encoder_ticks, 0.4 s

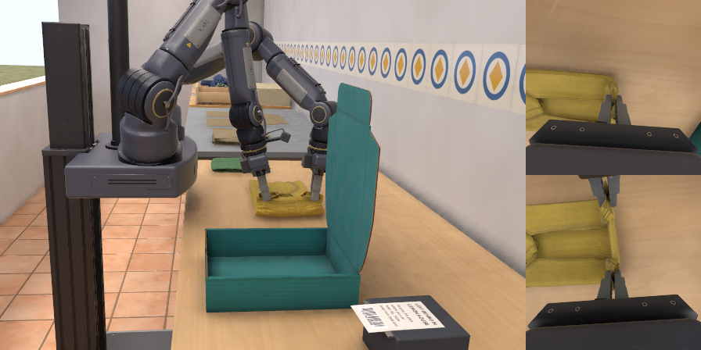R joints -45 54 -38 134 -31 -10 51, 362 -134 62, 26 -1 -96, -1 -100 1, 5. L joints -34 78 -1 60 -15 58 44, 494 -136 61, -8 -1 -100, -1 -100 1, 7. Torso joints 579. Base. Camera 178 -1450 458, 13 96 -25, 99 -12 3
1534,2664,1621,3569,1698,1934,2630,5,1662,2931,2039,2729,1879,2713,2545,7,579,0,0,2048

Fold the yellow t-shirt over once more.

1427,2627,1639,3540,1743,2071,2666,0,1706,2837,2051,2835,1884,2672,2504,7,579,0,0,2048
